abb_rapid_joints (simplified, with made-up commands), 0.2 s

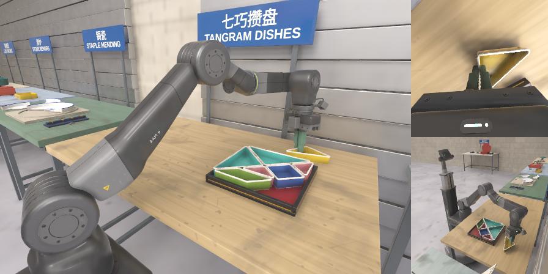R joints 17 59 33 -4 89 12, 704 -282 29, -4 -7 -100, -48 -88 8, 4. Torso joints 266. Base. Camera -52 -435 320, 76 56 -34, 60 -80 0
MoveAbsJ [16.9,58.8,33.4,-4.5,88.8,11.7], v10, fine, tool0;
g_MoveTo 3.5;
Set_torso [265.7];
Set_base [0.0,0.0,0.0];

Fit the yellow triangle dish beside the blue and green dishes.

MoveAbsJ [17.0,58.1,31.4,-4.4,91.5,11.4], v150, fine, tool0;
g_MoveTo 0.0;
